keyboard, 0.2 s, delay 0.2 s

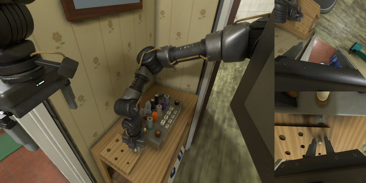R -47 641 385, 0 100 0, 95 0 -31, 27. L -202 218 205, 0 100 0, -28 0 -96, 110. Base. Camera 671, -3 58 82, 100 6 0

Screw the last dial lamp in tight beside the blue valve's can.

R> x7
